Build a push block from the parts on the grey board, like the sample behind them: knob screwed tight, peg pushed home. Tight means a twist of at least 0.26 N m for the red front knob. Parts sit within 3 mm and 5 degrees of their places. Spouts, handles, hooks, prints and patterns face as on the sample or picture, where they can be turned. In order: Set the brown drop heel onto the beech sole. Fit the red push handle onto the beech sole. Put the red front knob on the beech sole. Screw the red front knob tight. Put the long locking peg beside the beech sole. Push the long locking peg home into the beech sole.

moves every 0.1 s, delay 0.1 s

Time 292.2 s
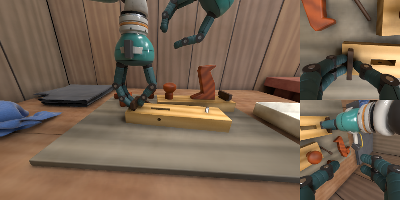C520 R514483330425564520439423517038t500472646i512527647m488527647e621460280 L490523316497600501599503484011t500515645i512486647m488486646e420460297 E495520

hold
hold
L500498500
L500491500
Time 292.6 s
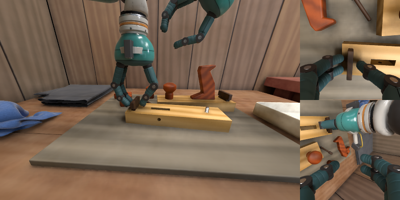C520 R514483330425564520439423517038t500472646i512527647m488527647e621460280 L490523316497600501599503484023t500520645i512481647m488481647e420460297 E495520

L499483501501499500500t500504500i500496500m500496500
L496482510501497499500t500513500i500487500m500487500
L491486520500495499500t500514500i500486500m500486500
L485495532499492499500
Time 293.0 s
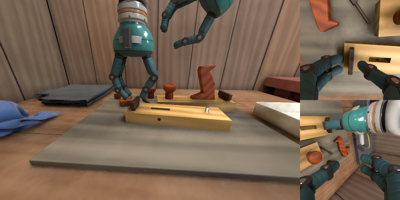C520 R514483330425564520439423517038t500472646i512527647m488527647e621460280 L489517317497600502599503486031t500525645i512477647m488477647e419458296 E495520

L481503540500489499500
L479508542500488499500
L480508540500489499500
L484506532500492499500
